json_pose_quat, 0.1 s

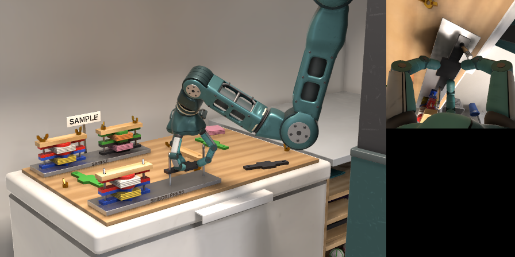R 379 169 65, -5 -1 -100, -98 21 4, 45, tips 0 -31 139, 27 16 138, -27 15 138. Base. Camera -779 1239 618, 70 -66 -27, -69 -73 -1
{"arm": {"position": [0.379, 0.169, 0.065], "rotation": [0.022, 0.630, -0.776, -0.009], "gripper": 0.045, "thumb": [0.000, -0.031, 0.139], "index": [0.027, 0.016, 0.138], "middle": [-0.027, 0.015, 0.138]}, "base": [0.000, 0.000, 0.000]}

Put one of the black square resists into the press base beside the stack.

{"arm": {"position": [0.379, 0.169, 0.042], "rotation": [0.021, 0.630, -0.776, -0.008], "gripper": 0.030, "thumb": [0.000, -0.023, 0.136], "index": [0.013, 0.011, 0.131], "middle": [-0.014, 0.009, 0.131]}}
